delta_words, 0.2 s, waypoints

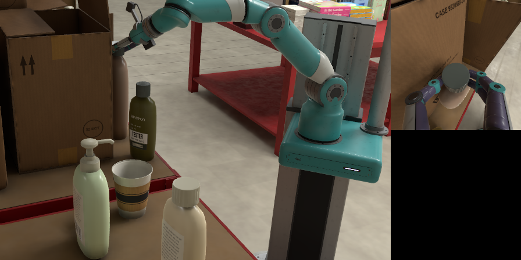R -195 407 1451, -72 57 39, 47 0 88, 36, tips 0 -26 121, 10 25 123, -10 25 123. Camera 674, 2 41 91, 100 -5 0

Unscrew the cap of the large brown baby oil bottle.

R left 3 down 13 away 1 tipnear 1 ccw 18 tipright 1 close 14t500524491i500481494m500481495
